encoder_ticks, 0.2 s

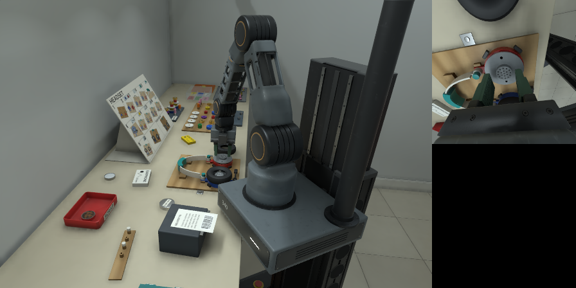R joints 94 25 127 1 28 -153, 37 -355 57, 1 1 -100, -86 52 0, 42. Torso joints 503. Base. Camera 531 601 621, -39 -81 -44, -91 42 3
3115,2338,3488,2056,2370,303,42,503,0,0,2048

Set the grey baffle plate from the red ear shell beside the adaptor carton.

3118,2367,3482,2048,2344,309,42,503,0,0,2048
